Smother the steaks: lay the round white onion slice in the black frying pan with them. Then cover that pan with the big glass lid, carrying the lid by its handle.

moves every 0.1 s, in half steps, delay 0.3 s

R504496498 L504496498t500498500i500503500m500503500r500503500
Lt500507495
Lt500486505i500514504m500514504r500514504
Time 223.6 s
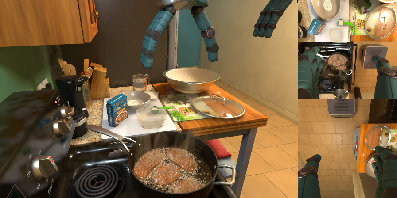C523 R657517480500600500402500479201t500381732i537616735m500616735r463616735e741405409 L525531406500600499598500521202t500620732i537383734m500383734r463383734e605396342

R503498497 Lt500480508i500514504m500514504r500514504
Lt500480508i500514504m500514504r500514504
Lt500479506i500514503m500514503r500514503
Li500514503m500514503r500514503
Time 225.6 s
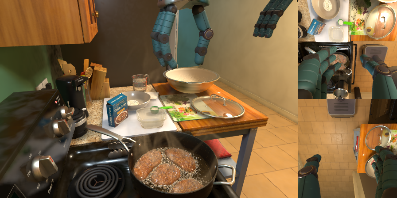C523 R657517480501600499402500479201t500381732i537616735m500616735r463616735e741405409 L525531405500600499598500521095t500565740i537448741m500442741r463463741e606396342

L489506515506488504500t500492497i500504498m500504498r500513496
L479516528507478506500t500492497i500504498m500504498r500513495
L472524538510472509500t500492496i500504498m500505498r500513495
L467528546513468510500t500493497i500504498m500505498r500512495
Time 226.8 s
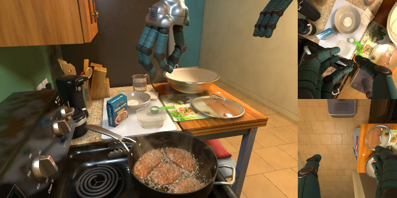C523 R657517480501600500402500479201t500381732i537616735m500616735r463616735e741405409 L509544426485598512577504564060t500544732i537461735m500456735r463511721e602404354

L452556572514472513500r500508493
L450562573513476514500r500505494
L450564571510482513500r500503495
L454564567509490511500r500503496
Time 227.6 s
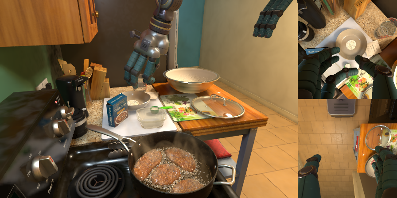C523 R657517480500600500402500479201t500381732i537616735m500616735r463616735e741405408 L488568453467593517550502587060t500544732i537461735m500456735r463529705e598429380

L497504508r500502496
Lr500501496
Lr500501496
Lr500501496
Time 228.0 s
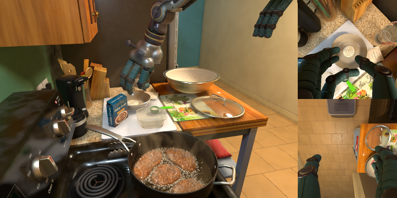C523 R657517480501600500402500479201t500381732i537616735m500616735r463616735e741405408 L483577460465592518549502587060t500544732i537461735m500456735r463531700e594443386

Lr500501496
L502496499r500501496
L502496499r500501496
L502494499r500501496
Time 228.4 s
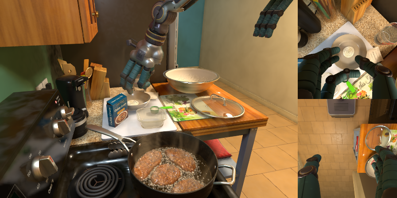C523 R657517480500600500402500479201t500381732i537616735m500616735r463616735e741405409 L483577460464591519550501587060t500544732i537461735m500456735r463533695e594442385

Lr500501496
Lr500501496
Lr500501496
L500500500r500501496
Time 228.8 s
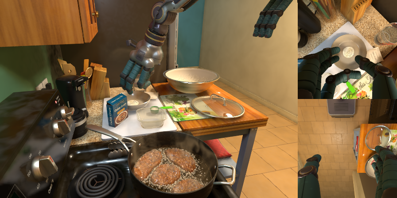C523 R657517480501600499402500479201t500381732i537616735m500616735r463616735e741405409 L483577461464591519550501587060t500544732i537461735m500456735r463535689e594442385

L493514505r500501496
L487530510r500500496
L481542512r500500496
L481540512r500500496
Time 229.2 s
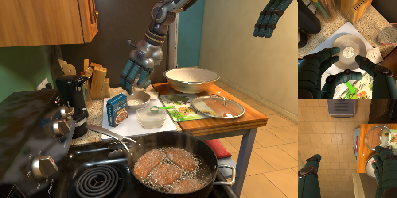C523 R657517480501600500402500479201t500381732i537616735m500616735r463616735e741405409 L482577461464591519550501587060t500544732i537461735m500456735r463536684e594443386

L488534507r500500496
L494524502r500500496
L500518500r500500496
L502516499r500500496
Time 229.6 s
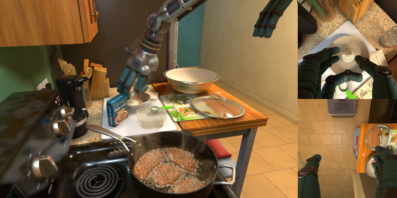C523 R657517480501600500402500479201t500381732i537616735m500616735r463616735e741405408 L478586464465592518549502587060t500544732i537461735m500456735r463536679e590453388

L502518499r500500496
L502518499r500500496
L501518497r500500496
L501512497r500500496
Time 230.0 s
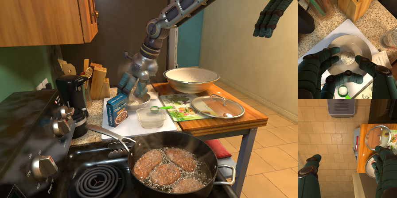C523 R657517480500600500402500479201t500381732i537616735m500616735r463616735e741405408 L478591464464592519550501587060t500544732i537461735m500456735r463536673e589458389

L503504497r500500496
Lr500500496
Lr500500496
Lr500500496
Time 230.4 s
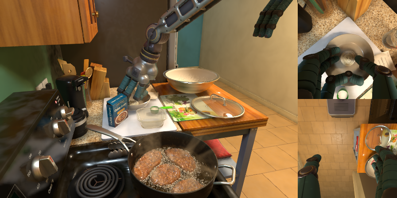C523 R657517480501600499402500479201t500381732i537616735m500616735r463616735e741405409 L477595464464591519550501587060t500544732i537461735m500456735r463536668e589461389

Lt500501500r500500496
L504494498r500499496
L504492498r500499496
Lr500499496
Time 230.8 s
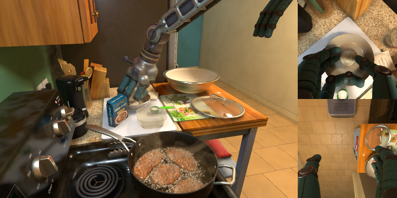C523 R657517480501600499402500479201t500381732i537616735m500616735r463616735e741405409 L477595464464591519550501587060t500544732i537461735m500456735r463536663e588461389

Lr500499496
hold
Lr500500499
hold
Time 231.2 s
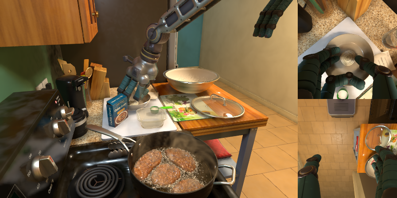C523 R657517480501600499402500479201t500381732i537616735m500616735r463616735e741405409 L477595464464591519550501587060t500544732i537461735m500456735r463535657e589461389

hold
L503494497
hold
hold
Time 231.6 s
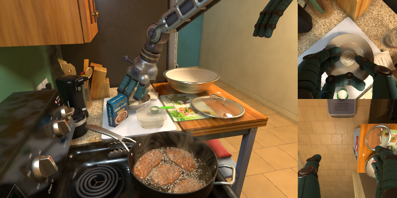C523 R657517480501600500402500479201t500381732i537616735m500616735r463616735e741405409 L477595464464591519550501587060t500544732i537461735m500456735r463535656e589461389

Lt500495500m500505500
Lt500492503m500505502
L504494498t500492503m500505502
Lt500491502m500506502
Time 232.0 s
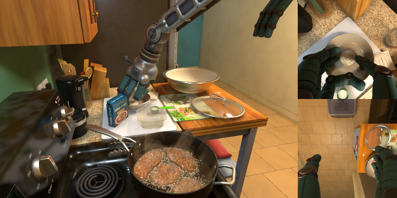C523 R657517480501600499402500479201t500381732i537616735m500616735r463616735e741405409 L477595464464591519550501587060t500544732i537461735m500456735r463535656e589461389

Lt500490501m500506501
Lt500489500m500507500
Lt500486499m500508500
hold
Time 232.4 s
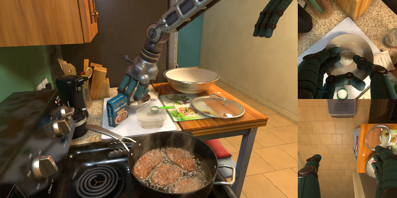C523 R657517480501600499402500479201t500381732i537616735m500616735r463616735e741405409 L478595464464591519550501587045t500535735i537461735m500462737r463535656e589461389

Lt500490498m500511499
L502500495t500495499
Lt500497499
hold
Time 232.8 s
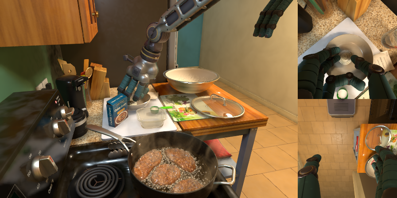C523 R657517480501600499402500479201t500381732i537616735m500616735r463616735e741405409 L478594465464591519550501587039t500527735i537461735m500460739r463535656e589460389

hold
L504500498
L504498498
hold
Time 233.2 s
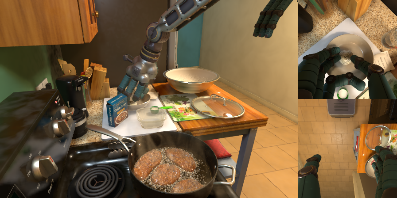C523 R657517480501600500402500479201t500381732i537616735m500616735r463616735e741405409 L477594464464591520550501587037t500527735i537461735m500461740r463535656e589460389

hold
Lt500484495m500510497
Lt500478491m500513496
Lt500477490
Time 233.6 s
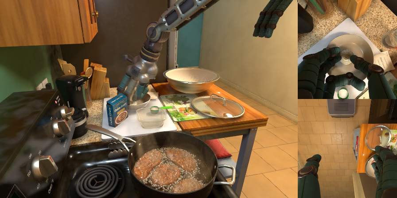C523 R657517480501600500402500479201t500381732i537616735m500616735r463616735e741405409 L477594464464591519550501587032t500525735i537461735m500464739r463535656e589460389

Lt500477489
Lt500477488m500518496
hold
Lt500481491
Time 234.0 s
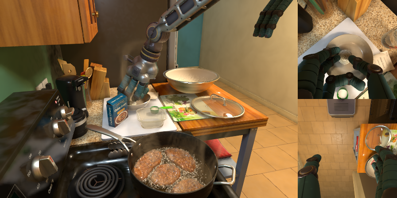C523 R657517480501600499402500479201t500381732i537616735m500616735r463616735e741405409 L478594464464591519550501587030t500517732i537461735m500459740r463535656e589460389

L502498495
hold
hold
hold
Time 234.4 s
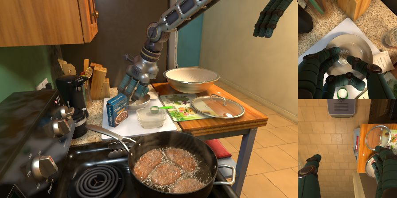C523 R657517480501600500402500479201t500381732i537616735m500616735r463616735e741405409 L478594465464591519550502587029t500512729i537461735m500454741r463535656e589460389

L503492497
L503486497
L507476495
L510464494
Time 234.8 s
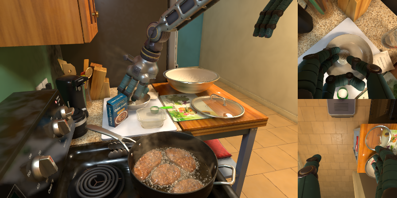C523 R657517480501600499402500479201t500381732i537616735m500616735r463616735e741405409 L478594464464591519550502587029t500511729i537461735m500454741r463535656e589460389

L517450489
L521438487
L523436488
L519444488
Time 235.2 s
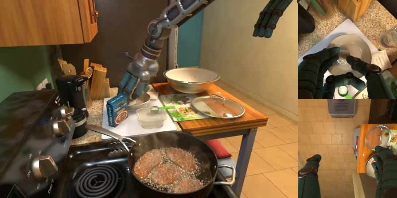C523 R657517480501600499402501479201t500381732i537616735m500616735r463616735e741405409 L478589463464591519550501587029t500510729i537461735m500453741r463535656e590456388

L514466492
L507486495
hold
hold
